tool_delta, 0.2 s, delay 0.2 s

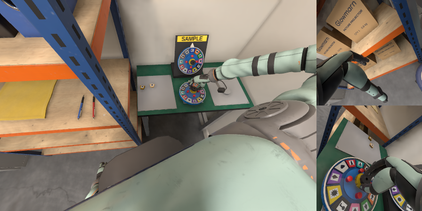R 226 530 379, 0 100 0, -92 0 39, 20, tips 11 23 104, 19 56 105, 5 54 105. L -281 824 -45, 0 100 0, 42 0 -91, 81, tips 13 10 103, 18 -89 104, 3 -90 105. Base. Camera 905, 3 89 45, 100 -4 0

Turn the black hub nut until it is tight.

R503500501500500520485t504511497i499496499m500497499 L500500500500500500500t500500500i500500500m500500500 B500500500
